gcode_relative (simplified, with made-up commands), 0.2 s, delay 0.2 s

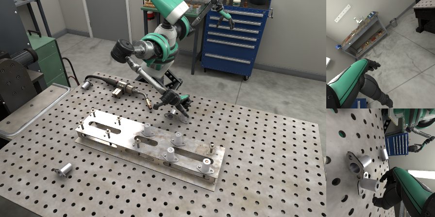R 372 -439 58, 59 13 -80, -31 95 -7, 32, tips 15 14 124, 15 79 126, 6 43 74, -10 40 66, -22 39 59. L 367 469 226, 0 0 -100, -100 0 0, 96, tips 15 12 123, 21 -106 124, 4 -106 125, -13 -107 122, -28 -104 102. Base. Camera 632 -1403 916, -30 70 -64, 92 39 0

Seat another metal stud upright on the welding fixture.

T1 G91 G1 X-0.1 Y-0.4 Z2.6 A-1.4 B7.4 C-0.1 S32.1
